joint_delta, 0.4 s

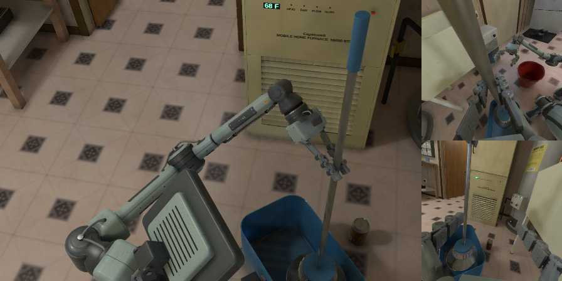R joints -25 25 71 117 115 -76 128, 371 -482 681, 89 44 -7, 44 -90 -2, 116. L joints 90 -13 -37 56 -84 91 -38, 511 -274 891, -28 -78 -57, -94 34 0, 17. Torso joints 42. Camera -236 -427 1898, 53 37 -76, 49 -87 -9

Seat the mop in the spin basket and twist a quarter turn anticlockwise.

L501501501500501500501483
